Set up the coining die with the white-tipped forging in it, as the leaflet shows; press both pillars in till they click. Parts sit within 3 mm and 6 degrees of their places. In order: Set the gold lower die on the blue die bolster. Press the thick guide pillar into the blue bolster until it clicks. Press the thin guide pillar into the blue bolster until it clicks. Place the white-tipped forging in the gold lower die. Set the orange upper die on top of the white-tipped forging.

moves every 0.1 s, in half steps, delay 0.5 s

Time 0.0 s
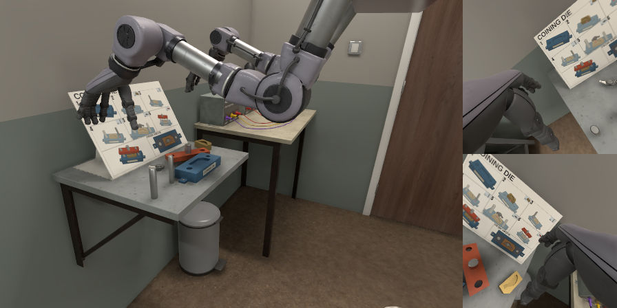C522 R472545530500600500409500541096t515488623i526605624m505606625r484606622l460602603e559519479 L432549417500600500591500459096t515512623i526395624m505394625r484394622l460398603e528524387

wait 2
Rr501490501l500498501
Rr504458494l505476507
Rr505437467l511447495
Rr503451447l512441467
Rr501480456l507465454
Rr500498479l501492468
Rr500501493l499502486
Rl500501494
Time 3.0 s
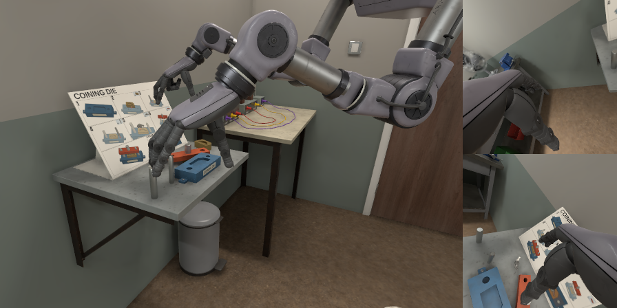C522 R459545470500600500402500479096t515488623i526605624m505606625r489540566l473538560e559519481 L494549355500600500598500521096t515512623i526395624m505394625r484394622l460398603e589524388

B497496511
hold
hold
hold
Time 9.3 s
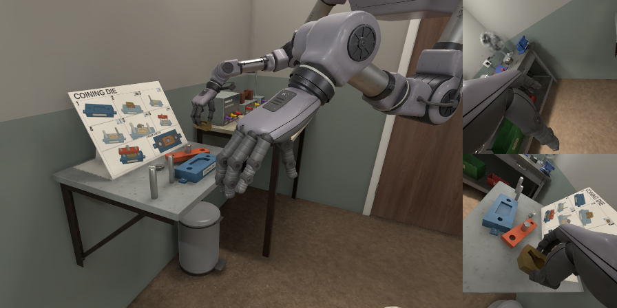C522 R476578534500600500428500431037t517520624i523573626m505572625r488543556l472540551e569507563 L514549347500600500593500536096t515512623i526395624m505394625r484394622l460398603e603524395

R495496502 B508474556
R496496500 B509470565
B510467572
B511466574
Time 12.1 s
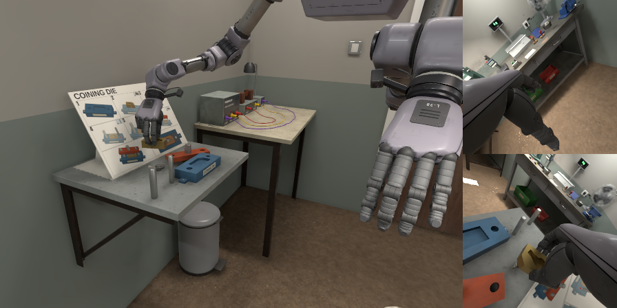C522 R442581477499600500501500400037t515521624i523572626m505573625r488543556l472540551e499507550 L557549334500600500563500578096t515512623i526395624m505394625r484394622l460398603e610524419

R563508497501434498500
R566510499501434498500
R571512497501438498500
R566512499500446500500
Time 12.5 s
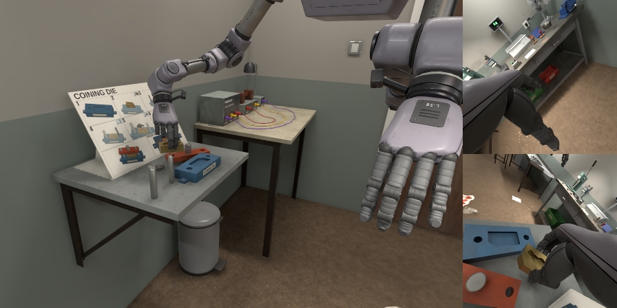C522 R458583477499600500553500415037t515521624i523572626m505573625r488543556l472540551e501511546 L557549334500600500563500578096t515512623i526395624m505394625r484394622l460398603e610524419

R547516497500464500500
R529522500501480498500
R512516499
R502508501
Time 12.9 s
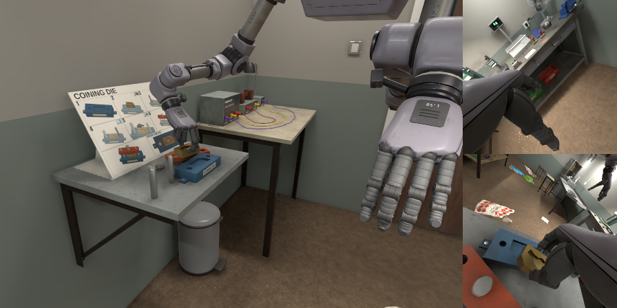C522 R470586476500600500582500443037t515521624i523572626m505573625r488543556l472540551e506517538 L557549334500600500563500578096t515512623i526395624m505394625r484394622l460398603e610524419

hold
hold
hold
hold
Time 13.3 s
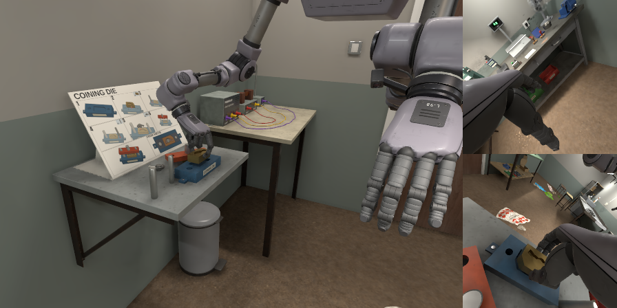C522 R477590476500600500591500459037t515521624i523572626m505573625r488543556l472540551e512521533 L557549334500600500563500578096t515512623i526395624m505394625r484394622l460398603e610524419

hold
hold
hold
R500498500499500502500
R501500498498500504500
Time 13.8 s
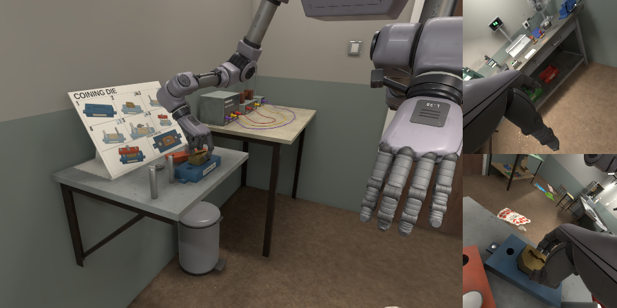C522 R477591476500600500591500459037t515521624i523572626m505573625r488543556l472540551e512521533 L557549334500600500563500578096t515512623i526395624m505394625r484394622l460398603e610524419

R503502499
R500504500
R499508502
R500508500
R500508500
R498506499
hold
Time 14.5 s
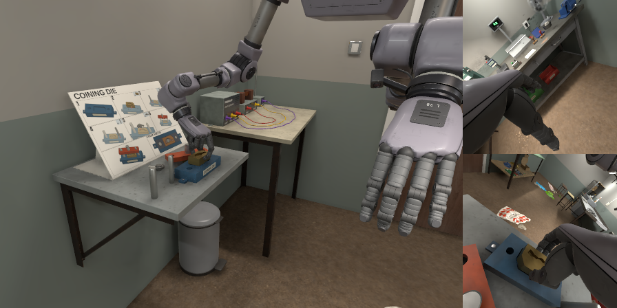C522 R478592476499600499591501459037t515521624i523572626m505573625r488543556l472540551e513521533 L557549334500600500563500578096t515512623i526395624m505394625r484394622l460398603e610524419

hold
hold
R500502500t506546480i498475492m500477490
Rt502517497i499491499m500492498
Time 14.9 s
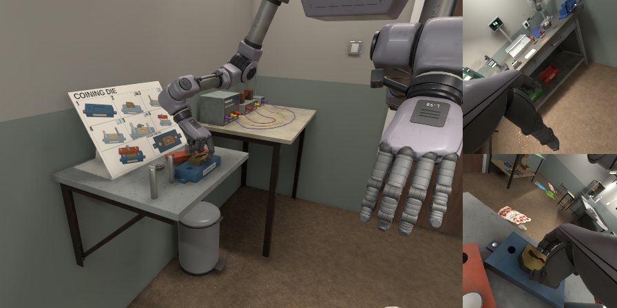C522 R478594476499600499591501459037t515521624i523572626m505573625r488543556l472540551e513522532 L557549334500600500563500578096t515512623i526395624m505394625r484394622l460398603e610524419

Rt500499500i500501500m500500501
Rm500501500
Ri500501500
Rt500501500m500501500
Rt500498500i500502500m500502500
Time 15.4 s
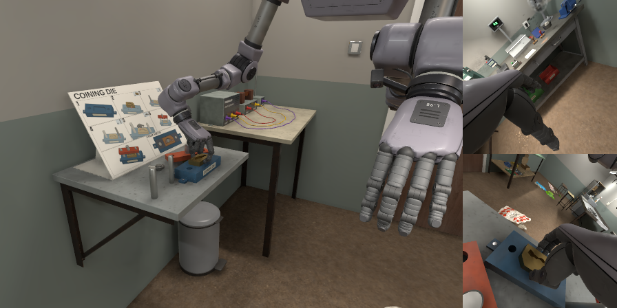C522 R477595476499600499591501459038t515520625i523573626m505573625r488543556l472540551e513522531 L556549334500600500563500578096t515512623i526395624m505394625r484394622l460398603e610524419

Rt500495499i501506499m500506499r500499503l500499502
Rt501492499i501510499m500509499r500498506l501498505
R502500501i501509500m500509500r500497507l501498506
Rt500497500i500504500m500504500r500499505
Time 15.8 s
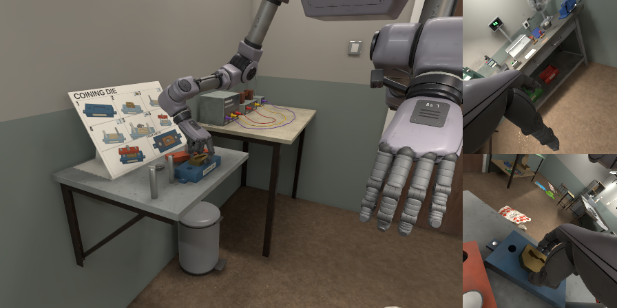C522 R477595476499600499591501459043t515517625i523575626m505576626r488543556l472540551e513522531 L556549334500600500563500578096t515512623i526395624m505394625r484394622l460398603e610524419

Rt500500501i500499500r500500504l500500503
Rm500498500l500500502
Rt500501500i500498500m500498500
R500492500t500501500m500498500r500500501
R500480500i500499500
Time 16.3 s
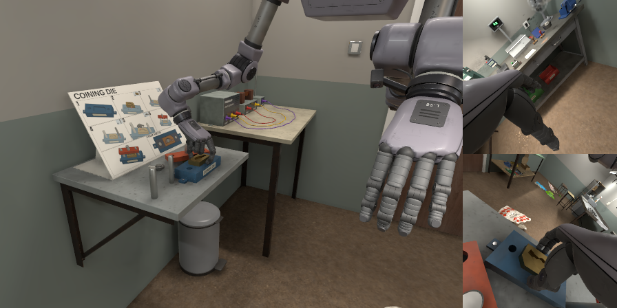C522 R478595476499600499591501459060t515510624i524585625m505585625r489540563l473538557e513522531 L557549334500600500563500578096t515512623i526395624m505394625r484394622l460398603e610524419

R496458494
R489434482
R476428456500508500500t500503500i500496500m500497500
R459440425499522497500t500507500i499493500m500493500
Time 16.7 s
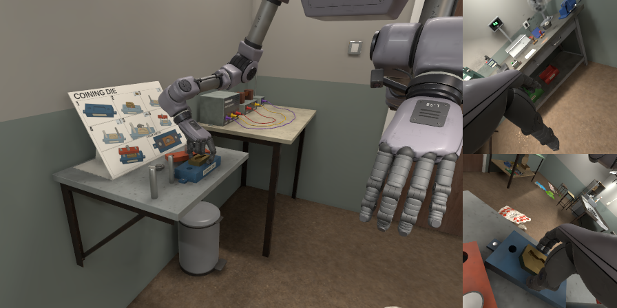C522 R478595476499600499591501459057t515511624i524583625m505583625r489540565l473538559e513522532 L557549334500600500563500578096t515512623i526395624m505394625r484394622l460398603e610524419

R448458402500532496500t500509500i499491500m500490500
R441472392500536496500t500504500i500495500m500495500
R441482388497538497500t500504500i500496500m500496500
R439486387497540497500t500503500
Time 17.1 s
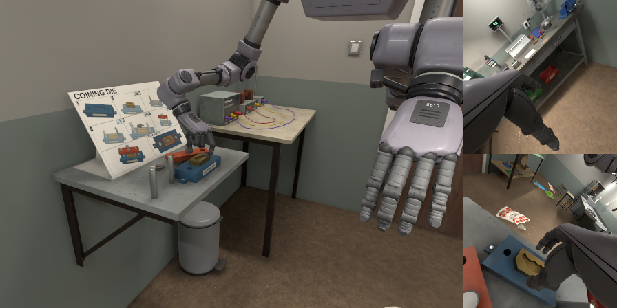C522 R476584473498600499591501458056t515511624i524582625m505583625r489540566l473538559e510520533 L557549334500600500563500578096t515512623i526395624m505394625r484394622l460398603e610524419

R442486390496536498500t500506499i500497500m500497499
R445486398498530499500t501522494i499488497m500489496r500500498l500500498
R456494421498522499500t500502500i500499500m500499500r500499500l500500501
R472508446498514499500t499494502i500504501m500503502r500500501l500500501
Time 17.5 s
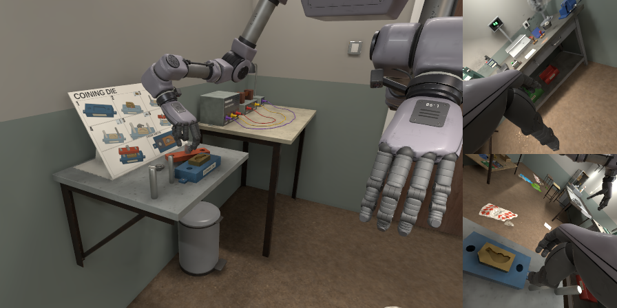C522 R464576450502600499577498436039t515519625i523573625m505573625r489540566l473538559e503520515 L556549334500600500563500578096t515512623i526395624m505394625r484394622l460398603e610524419

R487518475499508502500r500500501
R495516491
Rt500498500
hold
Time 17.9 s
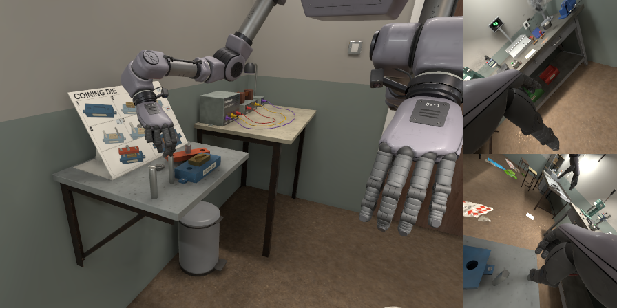C522 R452573429504600497561495421017t516533622i522565624m505566623r489540565l473538558e497515496 L556549334500600500563500578096t515512623i526395624m505394625r484394622l460398603e610524419

hold
hold
hold
hold
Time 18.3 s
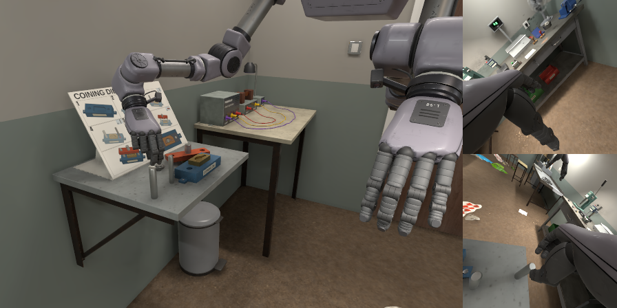C522 R450576426503600496558495419034t514523625i523572625m505571626r489540566l473538560e496514492 L556549334500600500563500578096t515512623i526395624m505394625r484394622l460398603e610524419

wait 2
R501510498
R501522498
R501532498
R500536500t500503500i500498500m500498500
R500538500t500506500i499495500m500494500
R500534500t500506500i499494500
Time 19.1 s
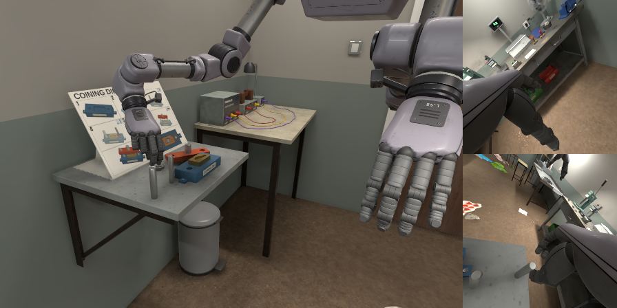C522 R450577426503600496558496419034t515522625i523572625m505571626r489540566l473538560e496514492 L556549334500600500563500578096t515512623i526395624m505394625r484394622l460398603e610524419

R501522498t500506500i499494500m500494500
R500514500t500505500i499494500m500494500
Rt500505500i499494500m500494500
Rt500505500i499494500m500494500
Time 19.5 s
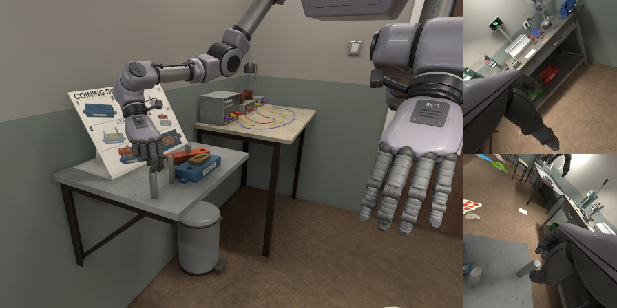C522 R450583426503600496558495419031t515524625i523570626m505570626r489540566l473538560e495512488 L556549334500600500563500578096t515512623i526395624m505394625r484394622l460398603e610524419

R500500500t500500499i499494499m500499499
Rt501512496i500494498m500494497
Rt504535484i499485493m500484491r500500497l500500498
Rt508550470i498476488m500476486
